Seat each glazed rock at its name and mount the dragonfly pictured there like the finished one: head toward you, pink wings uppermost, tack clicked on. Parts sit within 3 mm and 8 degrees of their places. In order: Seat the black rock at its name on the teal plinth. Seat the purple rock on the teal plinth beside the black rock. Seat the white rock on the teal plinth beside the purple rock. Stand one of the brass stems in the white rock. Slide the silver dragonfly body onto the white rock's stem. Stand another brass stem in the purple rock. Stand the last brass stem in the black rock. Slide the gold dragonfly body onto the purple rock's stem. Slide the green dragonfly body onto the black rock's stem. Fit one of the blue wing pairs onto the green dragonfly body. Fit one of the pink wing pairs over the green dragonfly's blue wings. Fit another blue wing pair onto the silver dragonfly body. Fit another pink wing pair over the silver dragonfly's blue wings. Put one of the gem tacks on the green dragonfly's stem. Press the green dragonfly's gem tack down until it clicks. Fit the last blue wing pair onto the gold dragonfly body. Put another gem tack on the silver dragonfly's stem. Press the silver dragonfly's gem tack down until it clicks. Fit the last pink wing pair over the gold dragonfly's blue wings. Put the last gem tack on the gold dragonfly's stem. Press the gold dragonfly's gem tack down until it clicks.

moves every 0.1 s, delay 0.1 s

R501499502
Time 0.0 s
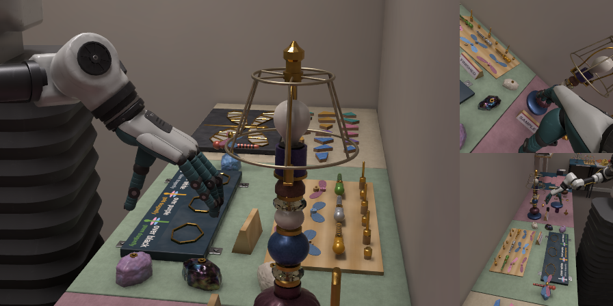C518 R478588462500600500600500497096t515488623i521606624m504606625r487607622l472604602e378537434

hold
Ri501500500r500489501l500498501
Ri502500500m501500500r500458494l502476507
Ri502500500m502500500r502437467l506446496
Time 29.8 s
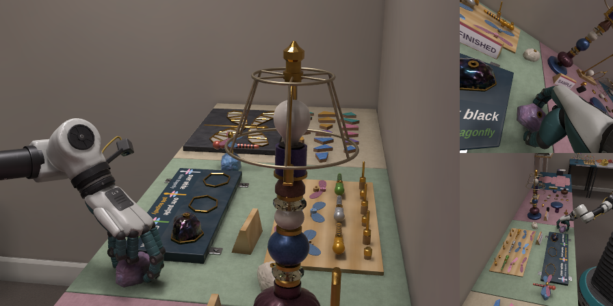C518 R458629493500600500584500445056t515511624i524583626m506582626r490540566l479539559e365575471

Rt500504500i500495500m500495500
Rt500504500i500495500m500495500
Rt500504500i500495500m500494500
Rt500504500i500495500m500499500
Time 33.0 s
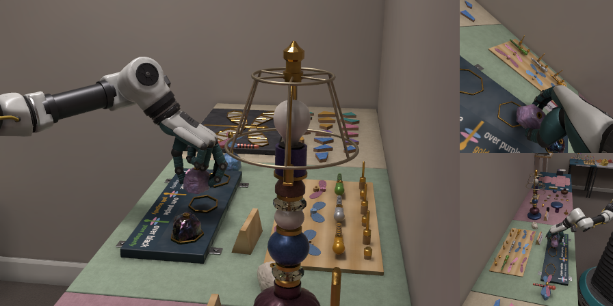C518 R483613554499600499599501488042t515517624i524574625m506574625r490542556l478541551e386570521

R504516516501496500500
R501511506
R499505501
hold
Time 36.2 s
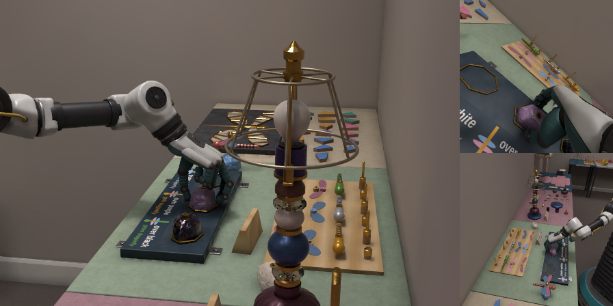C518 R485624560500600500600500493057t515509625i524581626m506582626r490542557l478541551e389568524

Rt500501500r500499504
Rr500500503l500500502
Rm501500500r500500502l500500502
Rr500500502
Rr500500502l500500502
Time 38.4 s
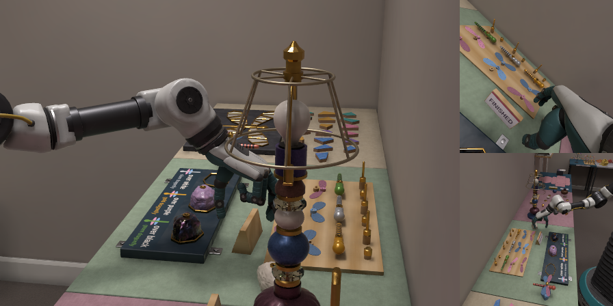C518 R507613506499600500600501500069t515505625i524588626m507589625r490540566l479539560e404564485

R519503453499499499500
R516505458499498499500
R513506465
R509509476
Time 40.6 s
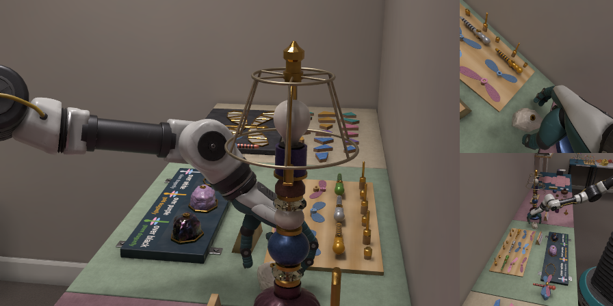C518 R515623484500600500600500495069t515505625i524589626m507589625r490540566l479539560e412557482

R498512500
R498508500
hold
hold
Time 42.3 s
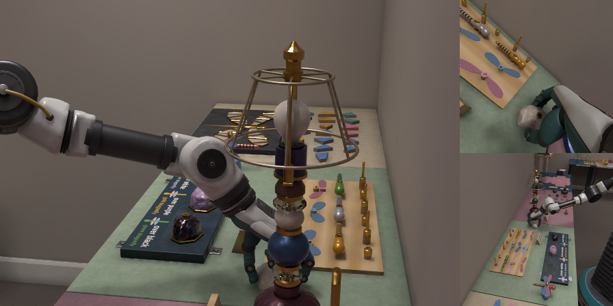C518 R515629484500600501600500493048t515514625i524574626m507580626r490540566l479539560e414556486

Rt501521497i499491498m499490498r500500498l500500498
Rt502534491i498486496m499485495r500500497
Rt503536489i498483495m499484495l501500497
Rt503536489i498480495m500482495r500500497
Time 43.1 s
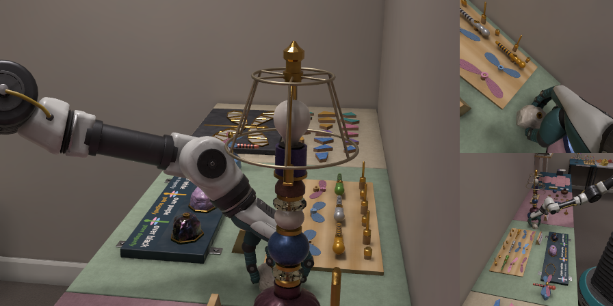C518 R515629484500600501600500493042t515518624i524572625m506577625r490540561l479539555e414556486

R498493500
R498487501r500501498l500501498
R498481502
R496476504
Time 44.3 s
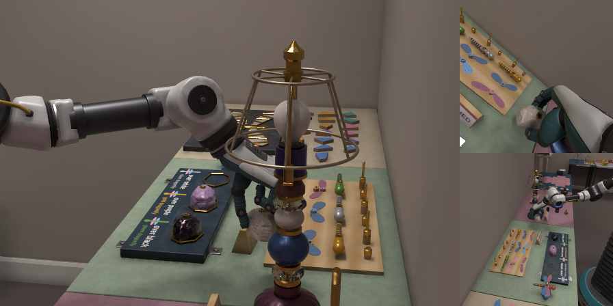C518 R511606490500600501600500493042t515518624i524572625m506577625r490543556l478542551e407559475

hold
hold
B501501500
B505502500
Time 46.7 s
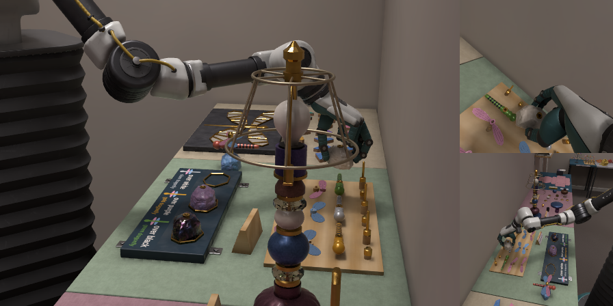C518 R557606575500600500600500495042t515518624i524572625m506577625r490543556l478542551e453559557

B534517501
B530515501
B525512500
B520510500
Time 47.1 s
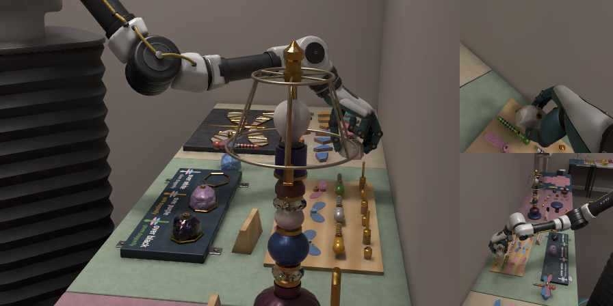C518 R563606587500600501600500495042t515518624i524572625m506577625r490543556l478542551e459559568

B515508500
B511505501
R498497500 B505502500
hold
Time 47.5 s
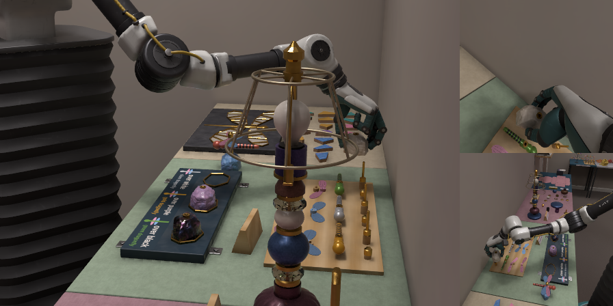C518 R567606593500600500600500495042t515518624i524572625m506577625r490543556l478542551e463559575

hold
Rt504535489
hold
hold
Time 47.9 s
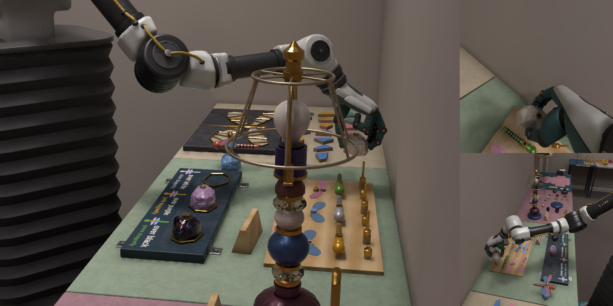C518 R566606592500600501600500495042t515518624i524572625m506577625r490543556l478542551e463559575

hold
hold
hold
R491495500500501500500
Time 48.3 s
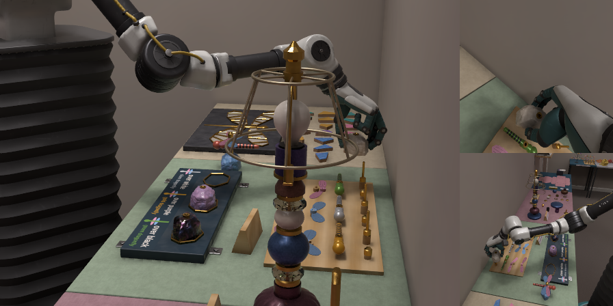C518 R567606593500600501600500495042t515518624i524572625m506577625r490543556l478542551e463559576

R483494501500503500500
R472495501500504500500
R463498502500506500500
R454501502500507500500
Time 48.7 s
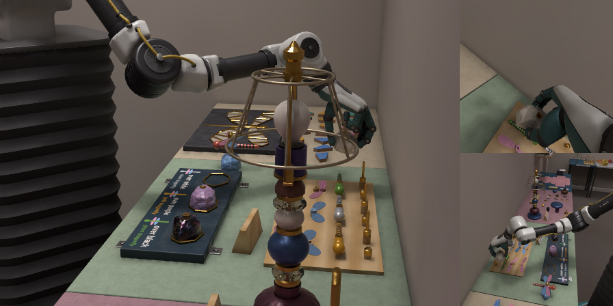C518 R557605593500600500599500489042t516518624i524572625m506577625r490543556l478542551e456562569

R448503503500509500500
R445505502500509500500
R445506503500509500500
R445507503500509501500
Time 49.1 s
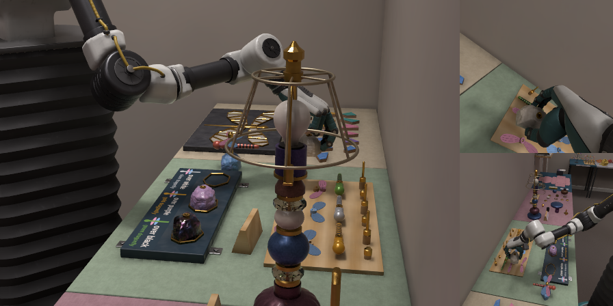C518 R536608594501600500597499477042t516518624i524572625m506577625r490543556l478542551e440566560

R445507503500509501500
R446508503500509501500
R446509503500509500500
R447510503500509500500
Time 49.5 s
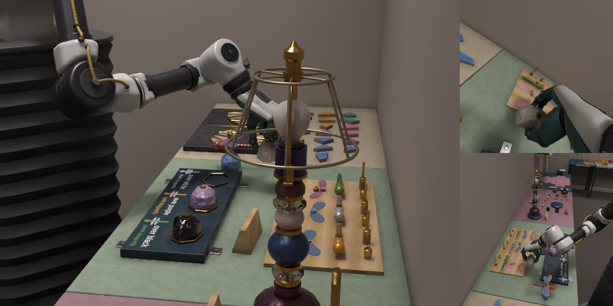C518 R514611595501600501594500465042t516518624i524572625m506577625r490543556l478542551e422570559

R447511503500509501500
R454510503500507501500
R462509503500506500500
R473509502500504500500
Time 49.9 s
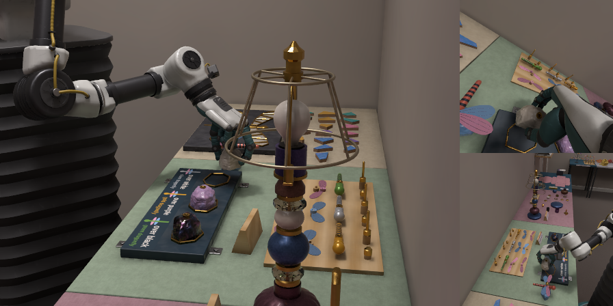C518 R495616596501600501589500455042t516518624i524572625m506577625r490543556l478542551e403572565

R483508502500503501500
R492504502
hold
R500499501
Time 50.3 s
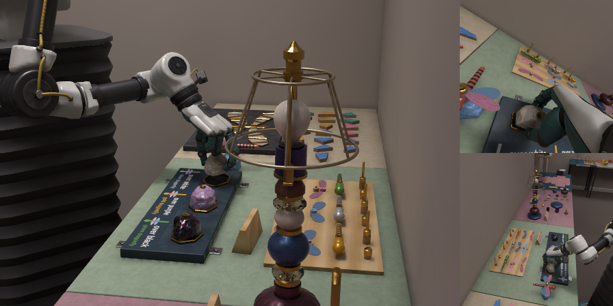C518 R490618596500600501588500452042t516518624i524572625m506577625r490543556l478542551e398573568

hold
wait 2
R500498502
R501499503
hold
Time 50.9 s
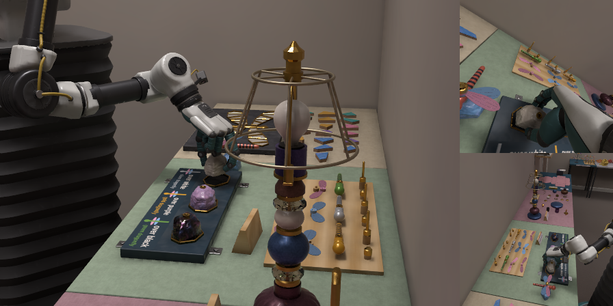C518 R490619596500600501588500452042t516518624i524572625m506577625r490543556l478542551e398573568

hold
hold
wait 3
R500503499501500499500
R500509498
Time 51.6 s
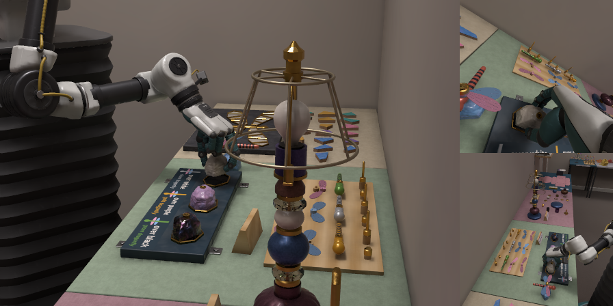C518 R490619596500600501588500452042t516518624i524572625m506577625r490543556l478542551e398573568

R500510498501499499500
R500507500
R500504501
R500503502
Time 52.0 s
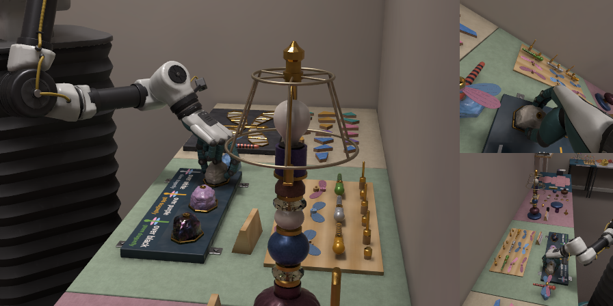C518 R490623595501600502588500453042t516518624i524572625m506577625r490543556l478542551e397572566

R500501502
hold
hold
R500499501t501527493i497485496m500487496
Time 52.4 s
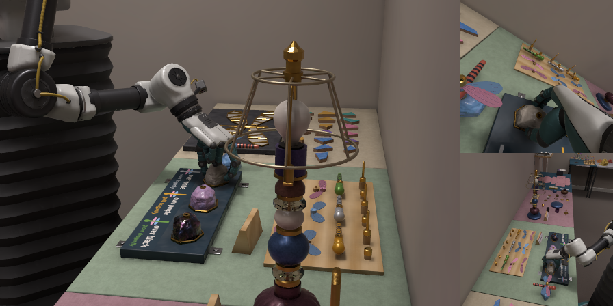C518 R490624596501600502588500453042t516518624i524572625m506577625r490543556l478542551e397572567

Rt500510499i499495499m500496499
Rt500499500i500501500m500501500
Rt500497500i501503500m500503500
Rt500496500i500505500m500505500
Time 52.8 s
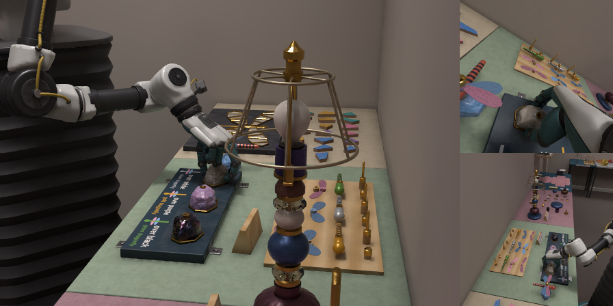C518 R490624596501600502588500453047t515515625i524574625m506579625r490543556l478542551e397572567

Rt500491500i500511500m500510500r500498504l500498504
Rt500494500i500509500m500506500r500499504l500499503
Rt500497500i500505500m500501500r500498507l501498506
Rt500501500m500497500l500499503
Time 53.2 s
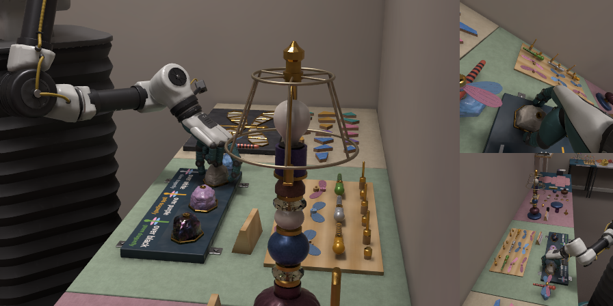C518 R490624596501600502588500453062t515508625i524584626m506586625r490541560l478540554e397572567

Rr500500503l500500503
Rr500500502l500500502
Rr500500502
hold
Rr500500502l501500501
R500496501r500500501
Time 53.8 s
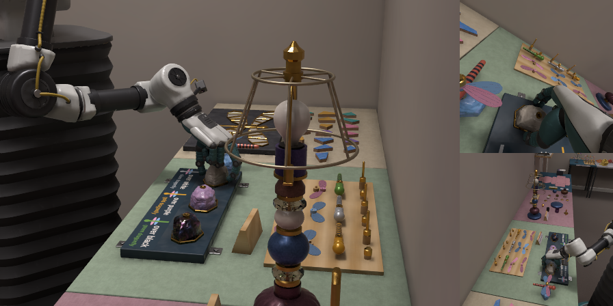C518 R490624595501600502588500453059t515509625i524584626m506584625r490540565l478540558e397572567

R500491501
R500485501l500499501
R500480501
R500478501
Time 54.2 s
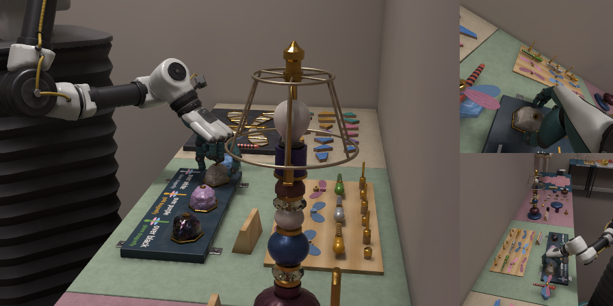C518 R490619595501600502588500453059t515509625i524584626m506584625r490540566l479539560e398572565

R500479501
R500485502
R500492502
hold
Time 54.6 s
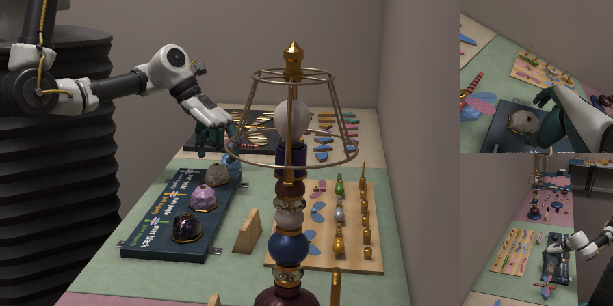C518 R490613595502600502588500453059t515509625i524584626m506584625r490540566l479539560e399571564

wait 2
Rt500498500i499503500m500495499
Rt500492501i496510501m499482490
Rt500484500i494517500m499464470
Rt500482498i494517498m500469460
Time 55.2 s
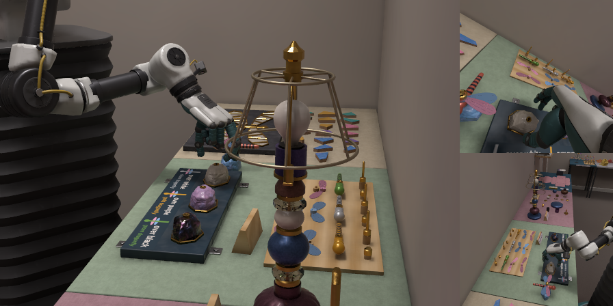C518 R490613596501600502588500453062t515504625i522591626m505570619r490540566l479539560e399572564

Rt500487497i495511497m501481462
Rt500493498
Ri498503499m501499492
Rm500500497
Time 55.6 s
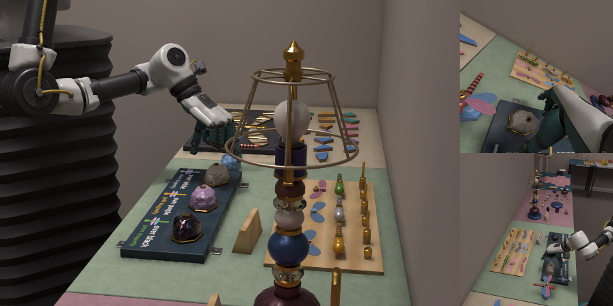C518 R490613596501600502588500453071t515488623i516604624m506544576r490540566l479539560e399572564

hold
hold
R503494501t500511502i500495502
R506489501t500517502i500489502
R514487500t500516501i500489501
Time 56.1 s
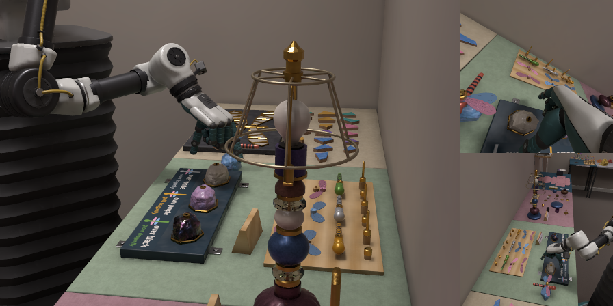C518 R491612595501600502588500453065t515493624i515603625m506544574r490540566l479539560e401571564

R521487500t500511500i500488500
R530489499t500510500i500490500
R536490499499499500500t500514500i500488500
R540492498t500513500i500488500
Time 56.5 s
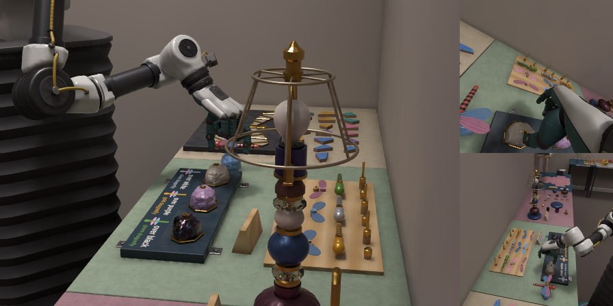C518 R498608595501600502588500453044t515508625i515589625m506544574r490540566l479539560e409571561

R541493498499499500500t500510500i500489500
R543494498500499500500t500509500i500488500
R543495499500499500500t500500499i500496499
R543497499500499500500t501513497i501485497m500500498r500500498l500501498
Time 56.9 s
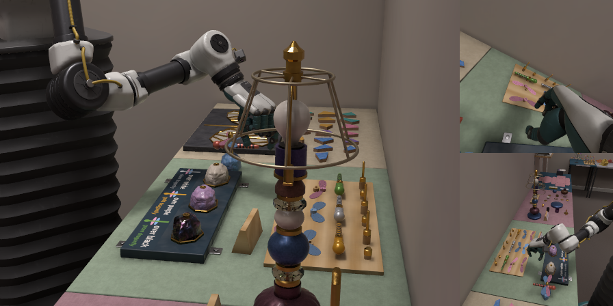C518 R517606593501600502589500455020t515523625i515572626m506544574r490540566l479539560e430569559

R543497498499499500500t500503499i500496499m500499500r500499500l500501500
R543498498499499500500t501515497i501485497m500500498r500500498l500501499
R542498498t499497501i499502501m500500501r500500501l500500501
R542499498500499500500t501507499i501493499m500500499r500500499l501500499
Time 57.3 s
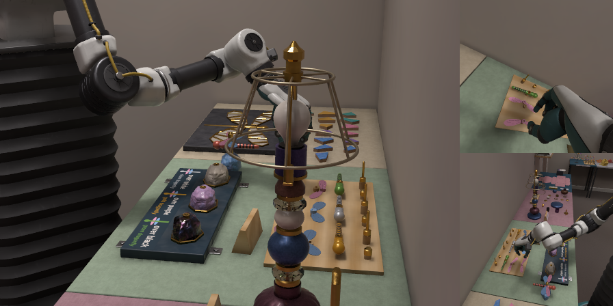C518 R535605592500600501590501456004t516533622i516561623m506543573r490540565l478540559e443567566

R543500498t499493502i499507502m500500502r500500501l501499501
R542501498499499499500
R541502498499499499500l500500501
R539503498
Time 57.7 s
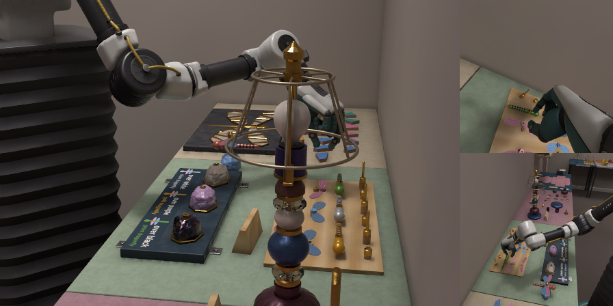C518 R553606591500600501590501457012t515528624i515566625m506543574r490540566l479539560e456564575

R536504498500499499500
R530506499
R523507499499499499500
R514508500
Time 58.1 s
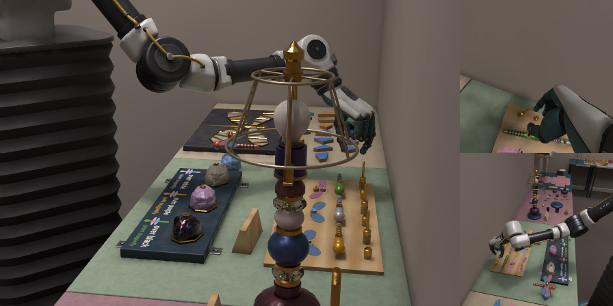C518 R566608590500600501591501458014t515526624i515567625m506543575r490540566l479539560e464560583

R507507500
R502504500
R500500500500500500500
hold
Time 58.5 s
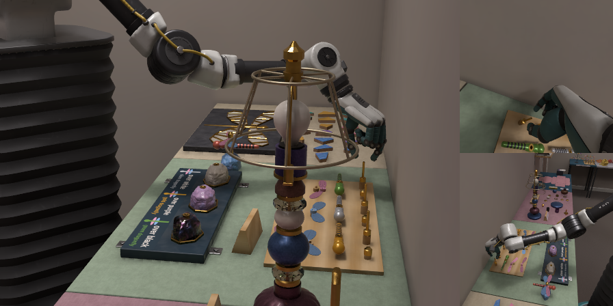C518 R571612589500600500591500458014t515526624i515567625m506543575r490540566l479539560e468558588

hold
R498498500
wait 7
R498497499
hold
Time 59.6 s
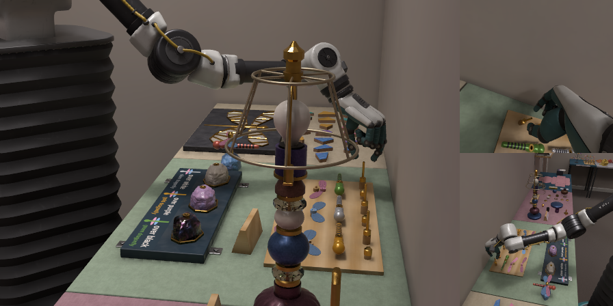C518 R571612589500600500591500458014t515526624i515567625m506543575r490540566l479539560e468558588

R498497499
hold
hold
hold
R498504501
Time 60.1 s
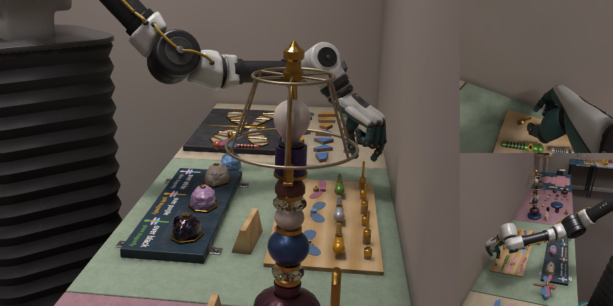C518 R571612589500600500591500458014t515526624i515567625m506543575r490540566l479539560e468558587

R498511501
R498517500
R498518500
R498518501500500499500
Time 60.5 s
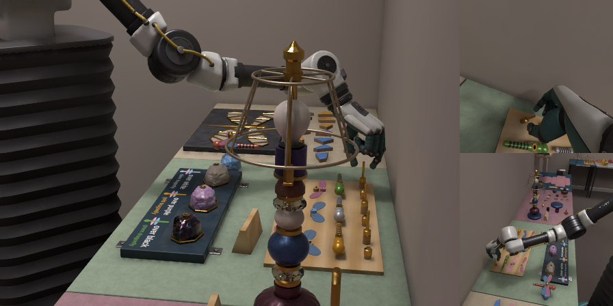C518 R570617589499600500591500459014t515526624i515567625m506543575r490540566l479539560e468558589

R499516501
R499512500
R498507500
R498502500
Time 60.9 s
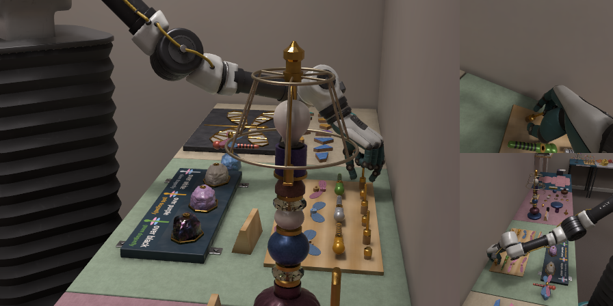C518 R570624589500600500591500459014t515526624i515567625m506543575r490540566l479539560e469557592

hold
hold
Rt500506500i500496500
hold
Rt500506500i500496500
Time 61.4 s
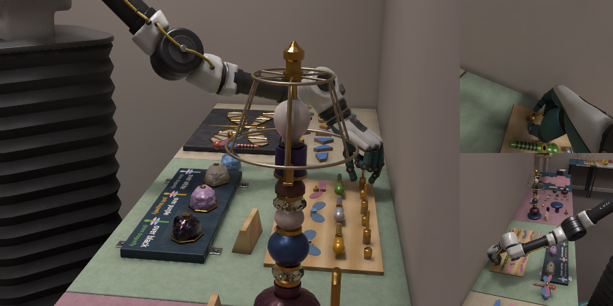C518 R570625589500600500591500459009t515530624i515565625m506543575r490540566l479539560e469557592

Rt500505500i500495500
Rt500504500
Rt500504500i500495500
Rt500501500i500498500
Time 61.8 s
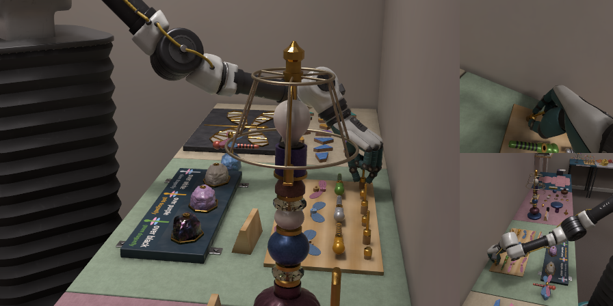C518 R570624589500600500591500459003t515534625i515561626m506543575r490540566l479539560e469557592

Rt501505498i501495498m500500499l500500499
Rt501509497i501491497m500500497r500500497l500500497
Rt501512496i502489496
Rm500500497r500500497l501500497
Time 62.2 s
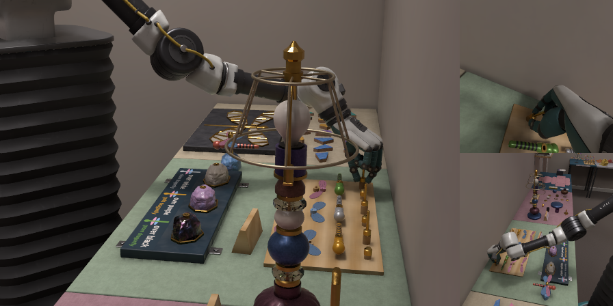C518 R570625589500600500591500458001t515535624i516559625m506544572r490540564l479539557e469557592

Rm500500497r500500497l501501498
Rm500500497r500500497l501501498
Rm500500497r500500497l500500498
Rm500500497r500500497l500500498
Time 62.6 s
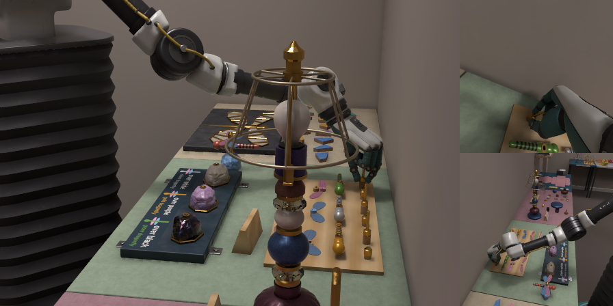C518 R570625589500600500591500458001t515535624i516559625m506544568r491540559l479540554e469557592

hold
R499495501m500500497r500501498l500501498
R499490500
R498485500m500500497r499501498l500501498
R496484500
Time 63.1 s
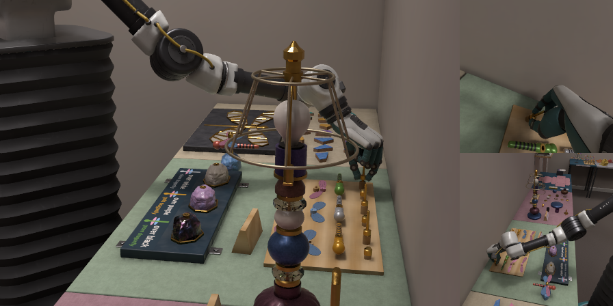C518 R570622589500600500591500458001t515535624i516559625m506544565r490541557l479541552e468558591

R490485501
R480486501t502511497m500501499r500502499
R468488503
R458488504
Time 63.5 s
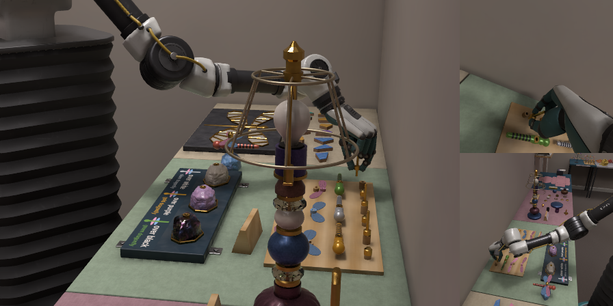C518 R563617590501600500591499458002t515536624i516559625m506545563r490542556l478541551e461563584

R451489504
R448489504
R446490505
R446490505
